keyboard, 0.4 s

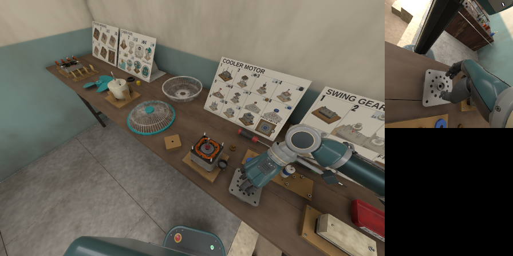R 209 486 159, 1 99 11, -83 7 -55, 42, tips 15 18 124, 24 75 125, 6 75 125, -10 40 66, -21 39 60. Base. Camera 560, 0 76 65, 100 0 0

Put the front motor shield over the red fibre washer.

> f30 w4 k5 j1
